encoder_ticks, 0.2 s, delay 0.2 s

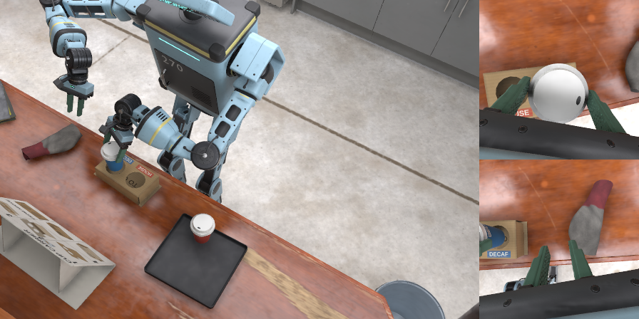R joints 75 69 -71 136 59 -79 -123, 391 -272 206, 38 7 -92, 18 -98 0, 30. L joints 70 5 -75 102 37 -97 -117, 418 -74 155, 36 -14 -92, -35 -94 1, 85. Torso joints 493. Base. Camera 1171 820 1676, -53 -27 -80, -56 83 9
2905,2836,1239,3599,2719,1152,645,30,2839,2106,1198,3212,2473,948,717,85,493,0,0,2048

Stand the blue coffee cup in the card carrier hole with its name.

2905,2836,1239,3600,2719,1151,645,30,2801,2116,1157,3172,2430,1019,714,70,493,0,0,2048
